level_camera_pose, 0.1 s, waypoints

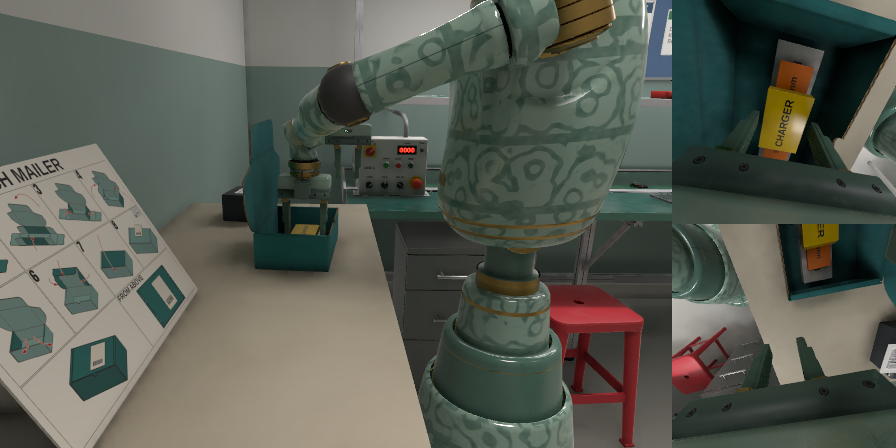R 31 209 1178, 0 100 1, -100 0 4, 35. L -65 307 1019, 0 100 -1, 100 0 -9, 67. Base. Camera 361, 0 28 96, 100 -1 0
R508552545500600501400500504035 L484577505500600499600500491067 B500500500

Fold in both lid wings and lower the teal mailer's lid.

L484567505500600500600500492067
